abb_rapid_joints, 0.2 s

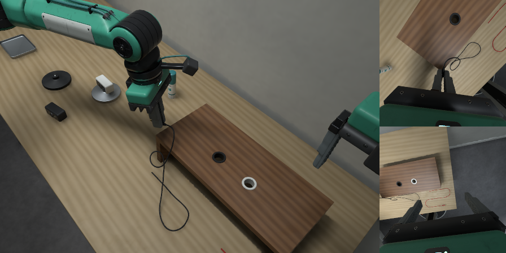R joints 94 49 -68 90 -87 115 -137, 611 -327 1125, 0 0 -100, 0 -100 0, 110. L joints 85 31 -82 103 85 -86 11, 576 62 956, 8 -15 -99, -88 -48 0, 7. Torso joints 593. Camera 295 -320 1470, 47 47 -75, 74 -67 4
T_ROB_R: MoveAbsJ [93.9,48.8,-68.0,90.3,-87.1,114.9,-137.3], vmax, fine, tool0;
T_ROB_R: g_MoveTo 110.0;
T_ROB_L: MoveAbsJ [85.3,31.0,-82.5,103.4,85.4,-86.1,10.9], vmax, fine, tool0;
T_ROB_L: g_MoveTo 6.7;
Set_torso [592.6];

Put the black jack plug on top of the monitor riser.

T_ROB_L: MoveAbsJ [85.2,26.1,-82.3,94.6,86.3,-85.7,-2.6], vmax, fine, tool0;
T_ROB_L: g_MoveTo 0.0;
